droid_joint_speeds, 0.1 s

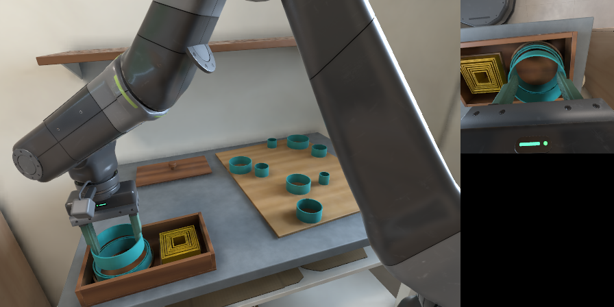R joints -58 41 77 0 62 57, 399 426 73, 0 0 -100, -1 100 0, 69. Torso joints 437. Base. Camera -43 304 437, 88 -23 -42, -28 -96 -5

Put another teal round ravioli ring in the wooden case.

[0.00, 0.04, 0.00, 0.00, -0.05, 0.00, 0.36, 0.000, 0.000, 0.000, 0.00]
